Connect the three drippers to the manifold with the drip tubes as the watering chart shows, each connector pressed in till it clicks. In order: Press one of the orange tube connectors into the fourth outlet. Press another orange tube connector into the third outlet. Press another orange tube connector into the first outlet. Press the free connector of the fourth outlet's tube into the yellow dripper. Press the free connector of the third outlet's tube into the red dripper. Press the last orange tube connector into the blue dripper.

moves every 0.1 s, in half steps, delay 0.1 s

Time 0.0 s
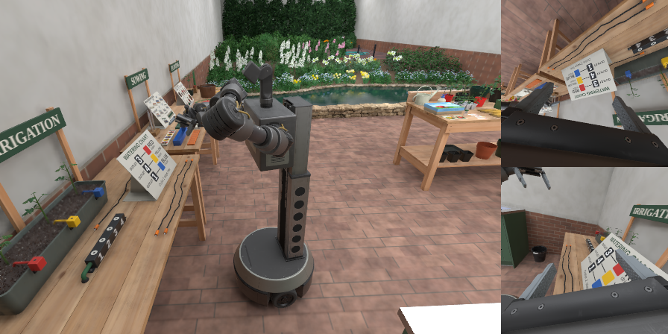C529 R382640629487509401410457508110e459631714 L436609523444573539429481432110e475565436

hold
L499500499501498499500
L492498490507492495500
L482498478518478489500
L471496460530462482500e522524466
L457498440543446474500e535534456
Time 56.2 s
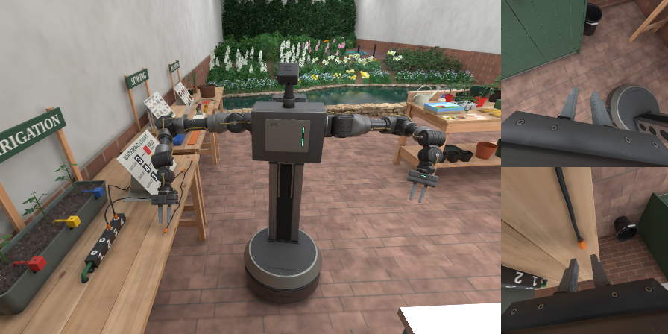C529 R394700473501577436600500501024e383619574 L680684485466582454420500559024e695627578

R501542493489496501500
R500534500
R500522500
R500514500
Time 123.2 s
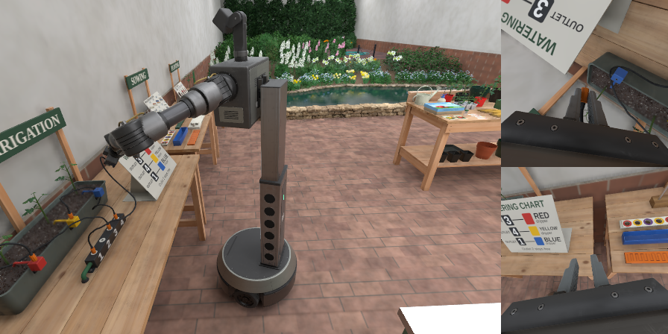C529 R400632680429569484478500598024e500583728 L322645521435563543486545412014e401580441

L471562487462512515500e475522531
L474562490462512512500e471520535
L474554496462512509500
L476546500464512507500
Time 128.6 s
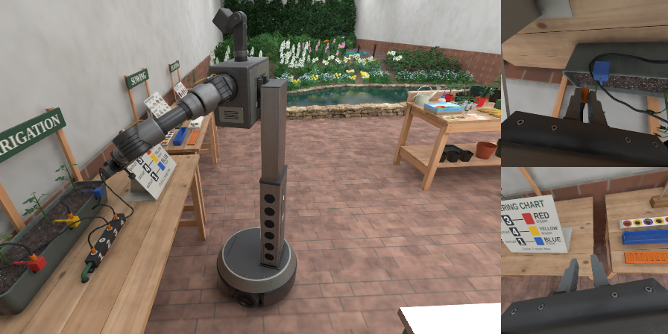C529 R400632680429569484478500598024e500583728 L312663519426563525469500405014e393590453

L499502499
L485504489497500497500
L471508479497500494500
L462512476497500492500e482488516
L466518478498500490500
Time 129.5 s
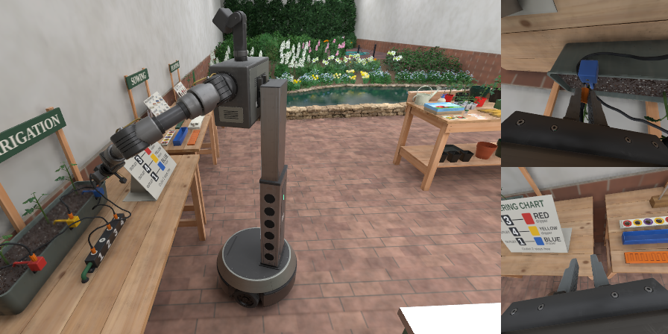C529 R400632680429569484478500598024e500583728 L303669514430568523469500405014e390590457

L501514499
L501514501
L500516500
L500520500
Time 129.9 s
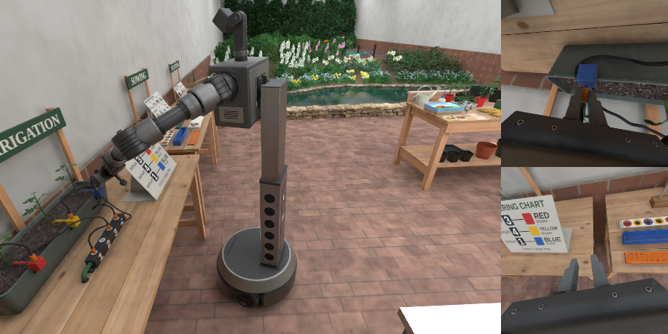C529 R400632680429569484478500598024e500583728 L303671513430567523469500405014e390591458

L500526500499502499500
L500530500
L500530500
L500526500498500496500
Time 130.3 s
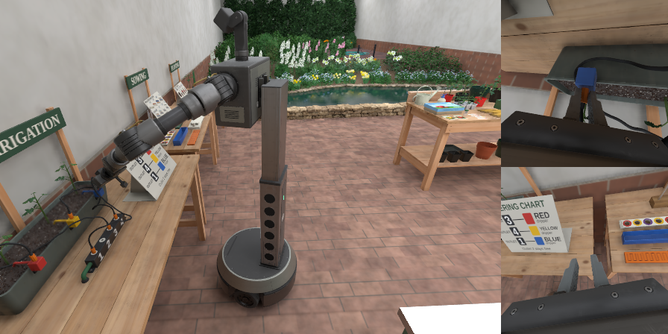C529 R400632680429569484478500598024e500583728 L303673513429566524468500405014e390593459

hold
hold
L501510499
L501500499
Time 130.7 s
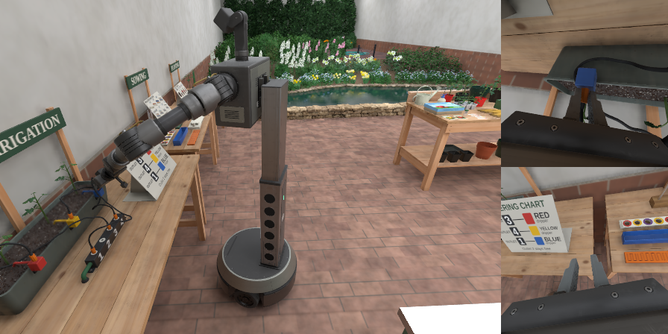C529 R400632680429569484478500598024e500583728 L303673513429566523469500405014e390593459

L501498499
hold
hold
hold
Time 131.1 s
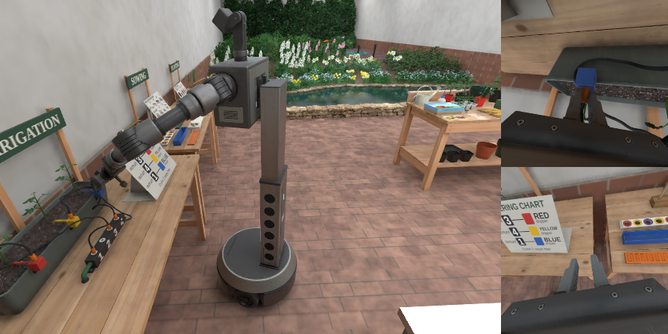C529 R400632680429569484478500598024e500583728 L303673513430567523468500405014e390593458

hold
L501498501500500500510
hold
hold
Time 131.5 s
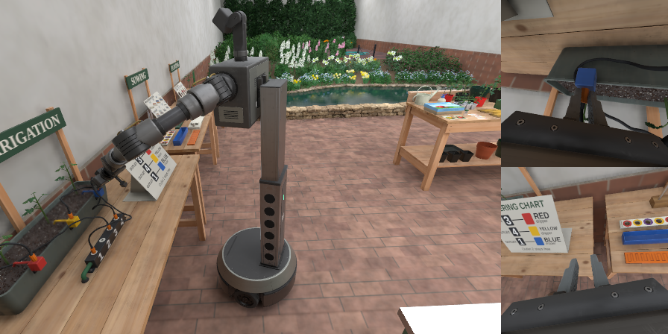C529 R400632680429569484478500598024e500583728 L303673513430567523468500405014e390593458

hold
hold
hold
hold
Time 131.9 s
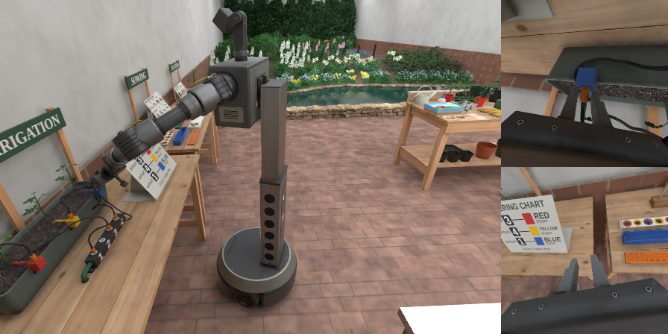C529 R400632680429569484478500598024e500583728 L303673514430567523468500405024e390592458

hold
L515484498
L534468498
L554448503
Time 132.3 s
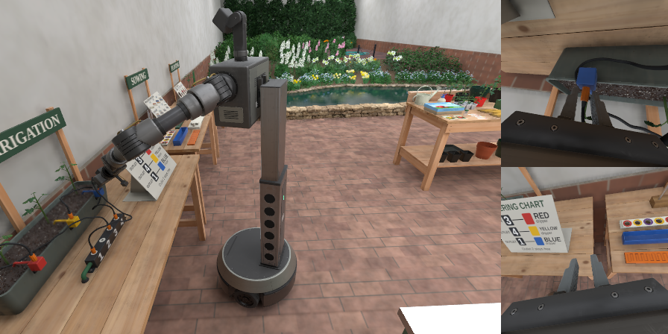C529 R399632680429569484478500598024e500583728 L305671513430567523468500405024e390592458

L567436512
L573432523
L574434535
L569436549
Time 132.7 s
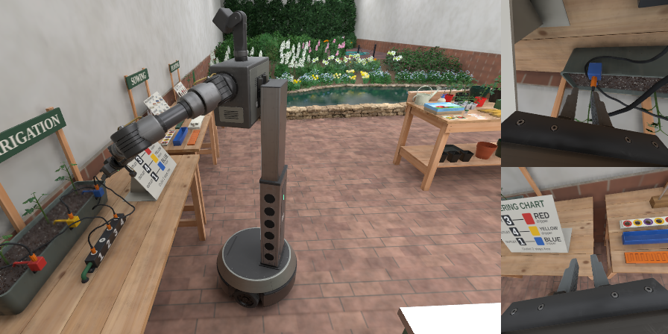C529 R400632680429569484478500598024e500583728 L318659516430567523468500405024e395586449

L565440556
L561444564
L556446567e466482531
L542460555
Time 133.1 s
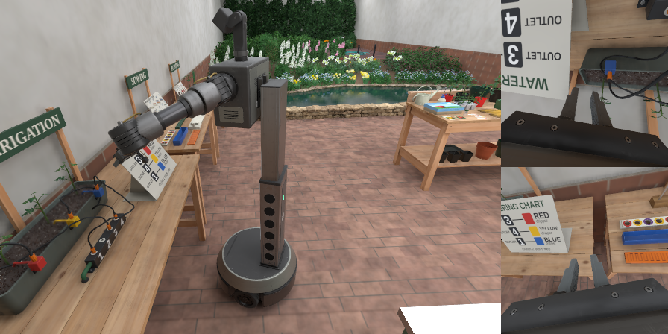C529 R400632680429569484478500598024e500583728 L331647528430567523468500405024e395582448

L527474538
L514490521
hold
hold
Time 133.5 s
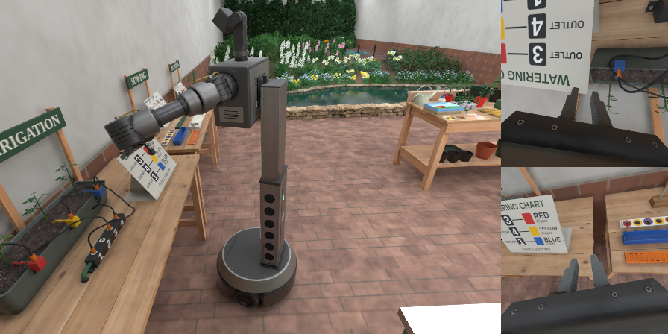C529 R400632680429569484478500598024e500583728 L336642534430567523468500405024e389580453

hold
hold
hold
hold
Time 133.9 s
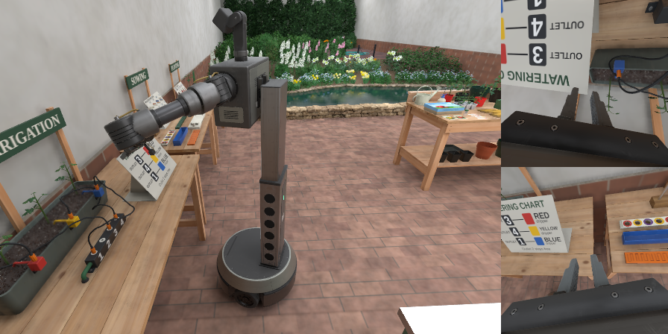C529 R400632680429569484478500598024e500583728 L336642534430567523468500405024e389580453

hold
hold
hold
hold
